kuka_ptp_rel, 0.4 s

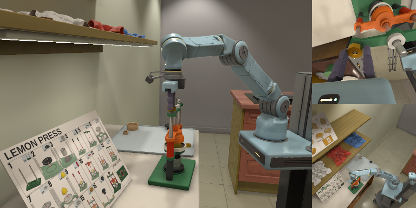R joints -26 47 10 47 -39 104 -161, 621 325 303, 0 1 -100, -31 -95 -1, 34. Torso joints 597. Base. Camera 733 1178 495, -6 -97 -22, -100 6 1

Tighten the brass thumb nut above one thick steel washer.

PTP_REL {A1 -0.75, A2 1.18, A3 -0.98, A4 -2.44, A5 -0.60, A6 2.22, A7 2.16}
GRIP(25.2)
